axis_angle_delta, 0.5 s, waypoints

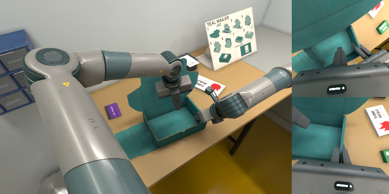R 550 -121 27, 53 3 -85, 5 -100 -1, 9. L 579 -19 118, 7 -23 -97, -26 -94 20, 0. Base. Camera 141 252 692, 68 -20 -71, -34 -94 -6

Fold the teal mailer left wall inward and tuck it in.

right position: 0.0 -0.1 -1.1; rotation: 0.21 0.95 -0.24 0.1; gripper: 0.0
left position: -1.2 13.9 0.6; rotation: 0.56 0.13 0.81 17.4
base: 0.0 0.0 0.0
